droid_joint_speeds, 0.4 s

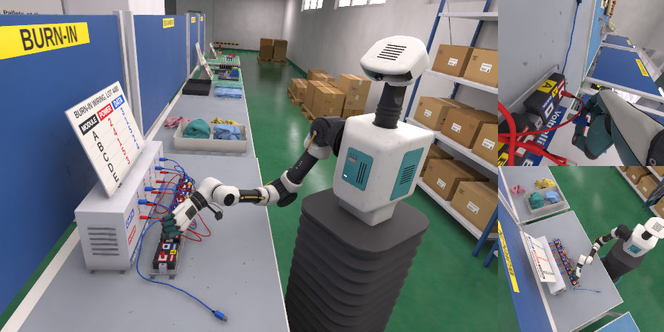R joints 4 23 109 29 -43 -76, 554 -340 956, 75 -44 -49, 50 87 0, 4, tips 18 33 107, 18 58 108, 6 45 62, -10 43 55, -22 42 50. Torso joints 402. Base. Camera 782 466 1619, -51 -73 -44, -84 54 8

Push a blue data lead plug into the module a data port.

[-0.03, -0.05, -0.11, 0.03, 0.12, -0.11, 1.00, 0.000, 0.002, 0.000, 0.000, 0.000, 0.003, 0.000, 0.000, 0.000, 0.000, 0.000, 0.000, 0.000, 0.000, 0.000, 0.000, 0.000, 0.000, 0.000]
